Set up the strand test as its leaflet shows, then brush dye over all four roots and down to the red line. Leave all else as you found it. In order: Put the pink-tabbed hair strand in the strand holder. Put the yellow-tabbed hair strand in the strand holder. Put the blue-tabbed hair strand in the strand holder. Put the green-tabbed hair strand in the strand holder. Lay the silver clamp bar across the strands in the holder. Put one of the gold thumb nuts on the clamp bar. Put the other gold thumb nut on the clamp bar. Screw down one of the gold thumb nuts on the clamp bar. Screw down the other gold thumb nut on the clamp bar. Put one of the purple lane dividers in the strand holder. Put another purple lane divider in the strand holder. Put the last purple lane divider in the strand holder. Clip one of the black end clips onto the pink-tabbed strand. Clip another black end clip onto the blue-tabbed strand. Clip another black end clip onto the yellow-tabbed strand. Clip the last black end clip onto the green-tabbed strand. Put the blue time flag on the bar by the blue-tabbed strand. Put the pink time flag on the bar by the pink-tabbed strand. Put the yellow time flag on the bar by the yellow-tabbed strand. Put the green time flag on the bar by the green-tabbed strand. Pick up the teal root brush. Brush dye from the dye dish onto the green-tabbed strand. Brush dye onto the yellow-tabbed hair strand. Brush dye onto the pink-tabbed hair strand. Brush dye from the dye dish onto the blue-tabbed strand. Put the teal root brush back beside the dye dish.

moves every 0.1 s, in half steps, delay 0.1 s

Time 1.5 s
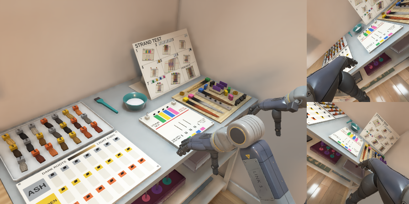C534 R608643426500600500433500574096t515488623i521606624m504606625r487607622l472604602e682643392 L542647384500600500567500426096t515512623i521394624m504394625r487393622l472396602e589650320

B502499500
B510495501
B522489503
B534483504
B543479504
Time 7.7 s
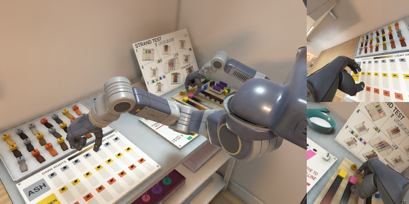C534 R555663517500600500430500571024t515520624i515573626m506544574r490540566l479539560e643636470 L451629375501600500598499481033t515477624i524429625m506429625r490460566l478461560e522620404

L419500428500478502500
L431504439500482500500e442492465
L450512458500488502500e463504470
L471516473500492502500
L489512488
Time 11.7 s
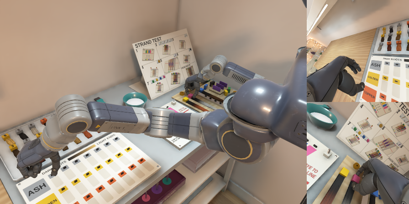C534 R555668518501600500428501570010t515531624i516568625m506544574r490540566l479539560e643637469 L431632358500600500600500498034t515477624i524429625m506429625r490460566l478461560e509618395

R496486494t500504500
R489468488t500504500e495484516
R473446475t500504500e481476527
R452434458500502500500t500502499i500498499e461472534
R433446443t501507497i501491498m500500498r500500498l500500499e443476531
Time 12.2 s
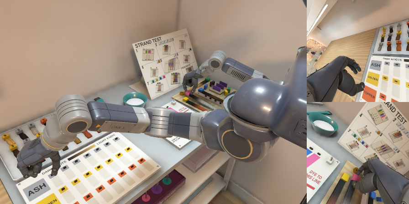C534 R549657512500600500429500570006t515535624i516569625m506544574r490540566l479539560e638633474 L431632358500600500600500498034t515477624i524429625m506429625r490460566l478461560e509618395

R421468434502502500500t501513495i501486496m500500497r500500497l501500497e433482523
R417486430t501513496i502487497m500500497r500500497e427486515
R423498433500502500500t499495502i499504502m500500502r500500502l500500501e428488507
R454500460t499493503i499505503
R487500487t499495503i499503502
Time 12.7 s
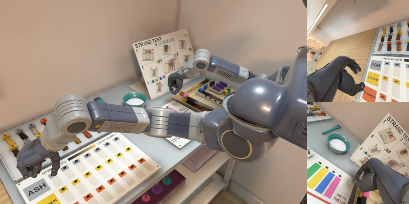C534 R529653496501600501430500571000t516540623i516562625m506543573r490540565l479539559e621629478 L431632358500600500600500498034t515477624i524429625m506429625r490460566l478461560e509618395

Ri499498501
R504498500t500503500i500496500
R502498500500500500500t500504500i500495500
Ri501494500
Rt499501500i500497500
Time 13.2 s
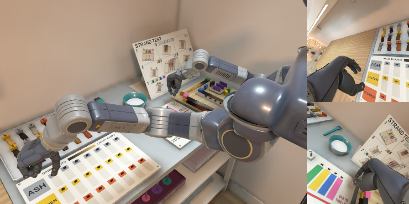C534 R529653496501600500430500572000t515542624i516557626m506544574r490540566l479539559e621629478 L431632358500600500600500498034t515477624i524429625m506429625r490460566l478461560e509618395

R506494504t500486500i499508500
R515486511t500478500i499518500
R529496527t500480500i499516500
R544518542500498500500
R552536552500496502500
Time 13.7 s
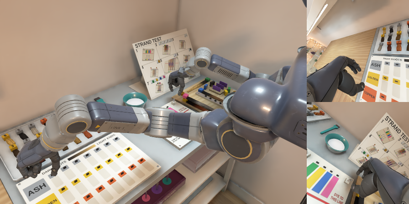C534 R534654502501600501430500571022t515521624i515573626m506544574r490540566l479539559e626630477 L431632358500600500600500498034t515477624i524429625m506429625r490460566l478461560e509618395

R554548554e553520482
R546544544
R531530529500498500500
R515516513
hold
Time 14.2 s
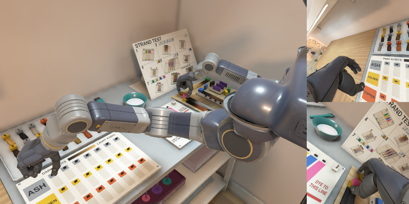C534 R544663512500600500428500570024t515520624i515573626m506544574r490540566l479539559e636634473 L431632358500600500600500498034t515477624i524429625m506429625r490460566l478461560e509618395

hold
R502498498
R504498500
R506492504500496500500
R510484510500492500500
R513492513500490500500
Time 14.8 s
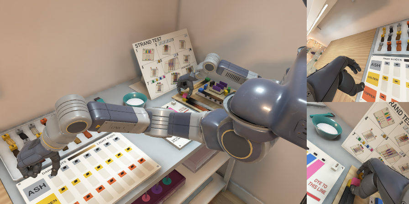C534 R545663513500600500427500568024t515520624i515573626m506544574r490540566l479539559e637634474 L431632358500600500600500498034t515477624i524429625m506429625r490460566l478461560e509618395

R513508513500488500500
R508510508
hold
hold
hold
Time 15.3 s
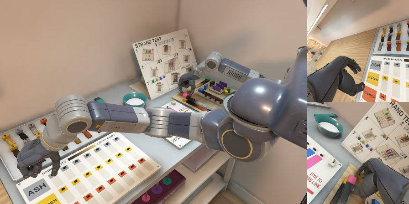C534 R547663516500600500423500563024t515520624i515573626m506544574r490540566l479539559e639634474 L431632358500600500600500498034t515477624i524429625m506429625r490460566l478461560e509618395

R502496492502498504500t500506499i500494499
R501496486506494508500t502522495i503479494m500500498r500500498l500500498
R501498482506494508500t501510498i501490498m500500499r500500499l501500500
R501498484506496508500t502523493i503478493m500500497r500500498l500500498
R502500490t499492502i498509502m500500501r500500501l500500501
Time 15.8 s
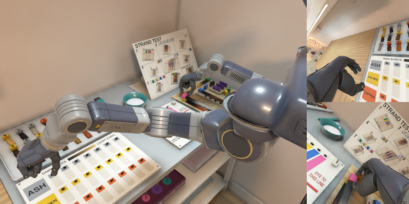C534 R547663513494600505421493560008t516530622i516563624m506544573r490540565l479539558e641637470 L431632358500600500600500498034t515477624i524429625m506429625r490460566l478461560e509618395

R502500494502498502500t499490502i498510502
Rt499489502i498511502
Rt500495501i500504501m500500501
Rt500501500i500499500
Rt501502500
R500498498t501502500
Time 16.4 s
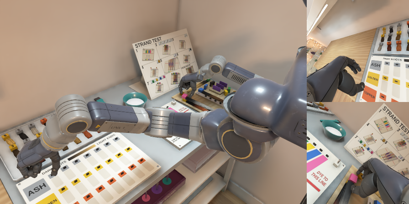C534 R547663512494600505420492560020t515522625i515572626m506543574r490540566l478539559e642637469 L431632358500600500600500498034t515477624i524429625m506429625r490460566l478461560e509618395

R500494498i500499500
R502490498
R498492494502498500500
R496494492504496500500
R496498492504496498500
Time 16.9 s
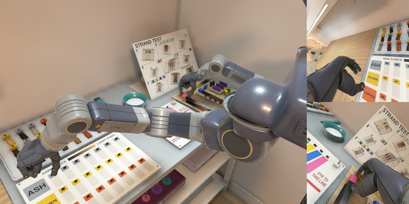C534 R546662511494600507419491558019t515523625i515571626m506543574r490540566l478539559e642637469 L431632358500600500600500498034t515477624i524429625m506429625r490460566l478461560e509618395

R496502494504496498500
R498506496
R502506498
R502504498
hold
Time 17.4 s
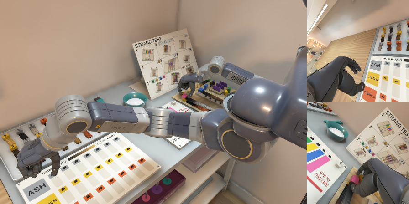C534 R545663511495600508418491557019t515523625i515571626m506543574r490540566l478539559e641638469 L431632358500600500600500498034t515477624i524429625m506429625r490460566l478461560e509618395

hold
R502502498t500505500i500494500
R504504500t500506500i500493500
Ri500493500e502494506
Rt500505500i501493500
Rt500505499i500498499
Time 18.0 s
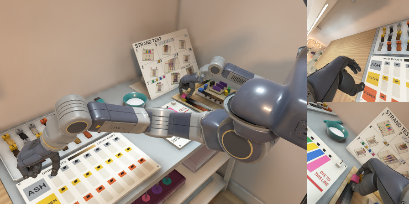C534 R546663511494600508418491557011t515528625i515566626m506543574r490540566l478539559e642637470 L431632358500600500600500498034t515477624i524429625m506429625r490460566l478461560e509618395

Rt500505500
Rt500505500
R502502498498500500500t500500499i500496500
R500496500496500498500t500505498i501490498m500500499r500500499l501500499
R498488500494500496500t501510496i502483495m500500497r500500497l501500497
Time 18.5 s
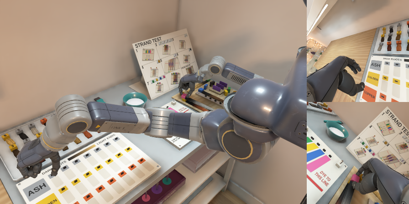C534 R546663511495600506418493557008t515531624i515564626m506543574r490540566l479539559e641636470 L431632358500600500600500498034t515477624i524429625m506429625r490460566l478461560e509618395

R490472490496502496500t502516495i503483494
R477460477498506498500i503485495m500500497r500500497
R452458456498512498500t502517495m500500497r500500497l501500498
R433464441496518496500m500500497l501501498
R423482435496520496500m500500497r500500497l500501498e415478520
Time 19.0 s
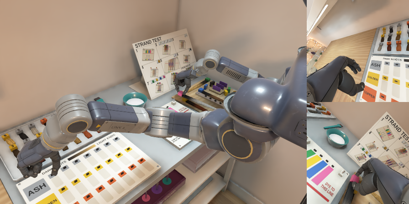C534 R535654502499600503423497564007t515531624i516562625m506544569r490540561l479539555e630632476 L431632358500600500600500498034t515477624i524429625m506429625r490460566l478461560e509618395

R427502437496518498500t502516495m500500497r500500497l500500498e420484508
R448524452496514500500e444500495
R469540471498508500500m500500497r500501498l500501498
R487540487
R498530494i501486495m500500497r499501498
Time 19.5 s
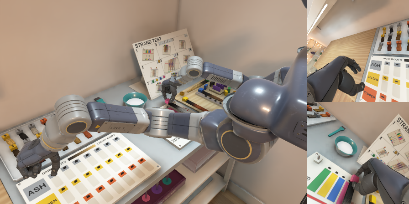C534 R522661491500600500431500572007t515531624i516562625m507544565r491540558l479541552e617632475 L431632358500600500600500498034t515477624i524429625m506429625r490460566l478461560e509618395

R504516498
Rm500501498r499501499l500501499
R502498500
hold
Rr500502499
R502498500500502500500
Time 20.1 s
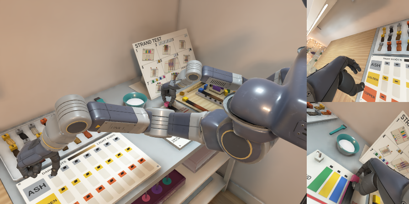C534 R522663491500600500430500572008t515531624i515563625m507545563r490542556l478542551e617633475 L431632358500600500600500498034t515477624i524429625m506429625r490460566l478461560e509618395

R502500500
hold
R502504498
R504510498
R504512500
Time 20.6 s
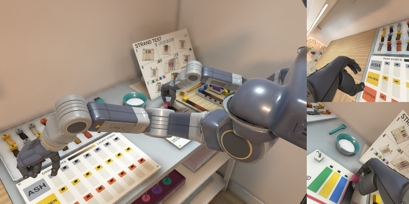C534 R523664491500600500431500572008t515531624i515563625m507545563r490543556l478542551e618633474 L431632358500600500600500498034t515477624i524429625m506429625r490460566l478461560e509618395

R502512500
R502508500
hold
R502500500
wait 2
Rt501508498i501492498
R502498498t500499500i500499500
Rt500498500i500502500
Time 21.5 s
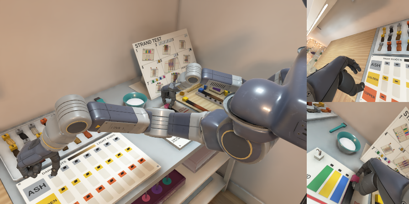C534 R523666491500600500431500572009t515531624i515564625m507545563r490543556l478542551e618634473 L431632358500600500600500498034t515477624i524429625m506429625r490460566l478461560e509618395

Rt500497500i500503500
R502496500t500497500i500504500
R502490500t500492500i500507500m500500502r500499502l500499501
R506480502t500492500i500507500m500499507r500497503l500500503
R512470507m500499508r500498506l500499503
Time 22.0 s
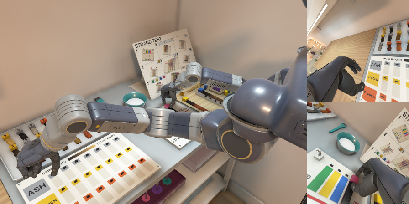C534 R523664491500600500431500572020t515523624i515571625m507544565r490542558l478541552e618634474 L431632358500600500600500498034t515477624i524429625m506429625r490460566l478461560e509618395

R529462521m500499507r500499504l501498506e517484515
R546460534i500501500m500500505
R564476547500498500500r500500502l500500503
R575496557m500500502r500500502l500500502
R573516555500498500500r500500502e563512487
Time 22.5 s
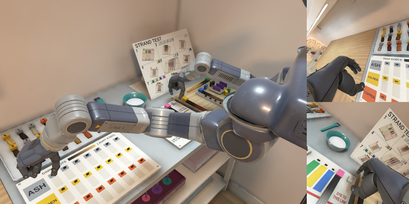C534 R537657502500600500430500572024t515520624i515574626m507544573r490540563l478540558e629633475 L431632358500600500600500498034t515477624i524429625m506429625r490460566l478461560e509618395

R562530545498498500500r500500502e555512483
R545528532r500500502
R527522517r500500502
R512512507
hold
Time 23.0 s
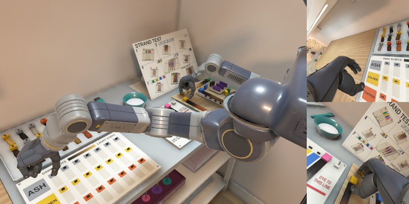C534 R547664510500600499430500571023t515520624i515574626m507543574r490540566l478539559e638636471 L431632358500600500600500498034t515477624i524429625m506429625r490460566l478461560e509618395

hold
hold
R498508500502498500500t500504500i500495500
R498518500
R498520500t500504500i500495500
R500514500t500504500i500494500
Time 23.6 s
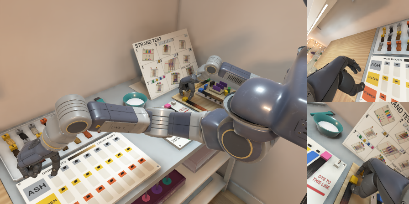C534 R547666510500600500429500571018t515523624i515570626m507543574r490540566l478539559e638637470 L431632358500600500600500498034t515477624i524429625m506429625r490460566l478461560e509618395

Ri500494500
Rt500503500i500494500
Rt499504500i500494500
Rt500504500i500499499
Rt500504500
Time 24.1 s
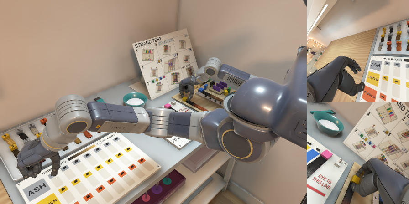C534 R546668510500600500429500571010t515527624i515563626m507543574r490540566l478539559e638637470 L431632358500600500600500498034t515477624i524429625m506429625r490460566l478461560e509618395

Rt500502500i501495499
Rt501507498i502488497m500500498r500500498l501500499
R502498498t501512496i503482495m500500497r500500497l501500497
R500484496t501515495i502482494m500500497
R494464492i502484495m500500497r500500497
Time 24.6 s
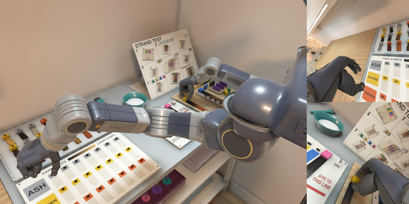C534 R547667510500600500429500571009t515528624i516560625m507544572r490540564l479540557e638637470 L431632358500600500600500498034t515477624i524429625m506429625r490460566l478461560e509618395

R479442481i502486495m500500497r500500497l500500498
R460434464m500500497l500500498e462468536
R440448447m500500497r500500497l500501498e443470533
R425472433e427478519
R417492426500502500500t502516496m500500497r500501497l500501498e420484508
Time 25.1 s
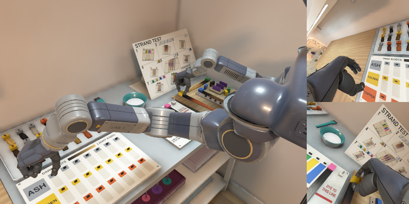C534 R535654501500600500429500571008t515528624i516560625m507544567r490540560l479540554e626630477 L431632358500600500600500498034t515477624i524429625m506429625r490460566l478461560e509618395

R415508426e418490498
R423528431500502500500m500500497r500501498l500501498e425498487
R433542439e439504481
R454540456e459504482
R473528475m500501499r499501499l500500499e477504487
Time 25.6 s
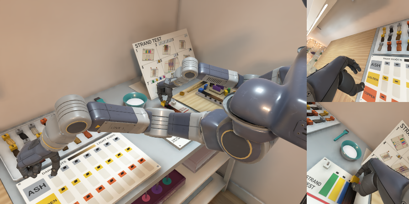C534 R514660482501600500430500572008t515528624i516560625m507544564r490541557l478542552e608629474 L431632358500600500600500498034t515477624i524429625m506429625r490460566l478461560e509618395

R489512488e490502494
R500502496
hold
hold
hold
hold
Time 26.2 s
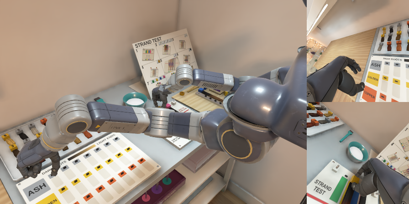C534 R512663480500600500430500572009t515528624i516560625m507545563r490542556l478542551e606630473 L431632358500600500600500498034t515477624i524429625m506429625r490460566l478461560e509618395

R502500502
R500500502500502502500
R500500502
R500502502
R500506502
R502508500
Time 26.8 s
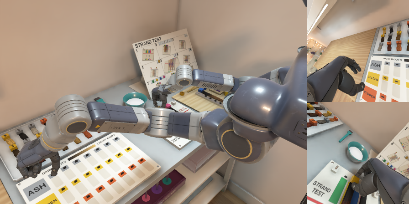C534 R511664481500600500431500572009t515528624i516560625m507545563r490542556l478542551e606630473 L431632358500600500600500498034t515477624i524429625m506429625r490460566l478461560e509618395

R502510498
R502510500
R502506500
R502502500
hold
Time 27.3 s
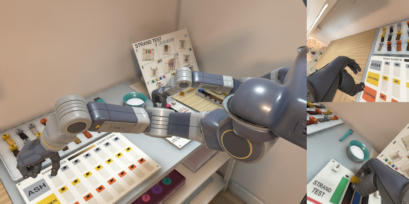C534 R511666481500600500431500572009t515528624i516560625m507545563r490542556l478542551e607631473 L431632358500600500600500498034t515477624i524429625m506429625r490460566l478461560e509618395

hold
R502498500t501508498i501493498
Rt500499500i500499500
Rt500498500i500501500
R502496500t500497500i500503500
R502494498t500497500i500504500
R504490500t500493500i499510500m500500502r500499502l500499501
R512478507t500494500i499510500m500497504r501497503l501497503
R525466519t500496500i500508500m499498508r500499506l501498505
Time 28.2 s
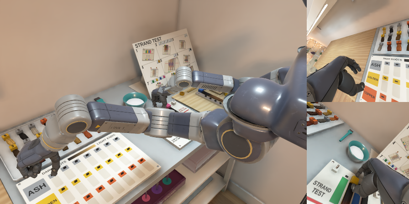C534 R511664481500600500431500572020t515522624i515568626m507545564r490541557l478541552e607631473 L431632358500600500600500498034t515477624i524429625m506429625r490460566l478461560e509618395

R546462538t500499500m499499507l501499503
R567466555m500501506r500500503l500500502e555496520
R579480566m500501504r500500502l500500502e571500515
R587494574500498500500r500500502e578508504
R590500576r500500502e578510498
